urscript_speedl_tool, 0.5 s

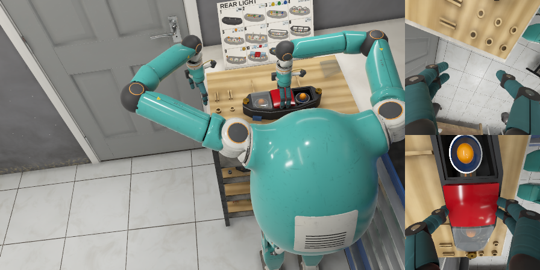R 182 1130 1033, 0 100 0, 8 0 -100, 82, tips 0 -50 145, 12 49 146, -12 49 146. L -143 1057 1021, -1 100 -2, 39 -1 -92, 88, tips 0 53 146, 12 -52 147, -12 -52 147. Base. Camera 2099, -10 79 61, 99 12 0

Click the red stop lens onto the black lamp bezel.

speedl(in_tool([0.000, 0.001, -0.025, 0.00, 0.00, 0.00]), a=5) # right
rq_move(119) # right
set_thumb([0.000, 0.000, 0.000]) # right
set_index([0.000, 0.000, 0.000]) # right
set_middle([0.000, 0.000, 0.000]) # right
speedl(in_tool([0.000, 0.000, 0.000, 0.00, 0.00, 0.00]), a=5) # left
rq_move(76) # left
set_thumb([0.000, 0.000, 0.000]) # left
set_index([0.000, 0.000, 0.000]) # left
set_middle([0.000, 0.000, 0.000]) # left
set_base([0.000, 0.000, 0.000])
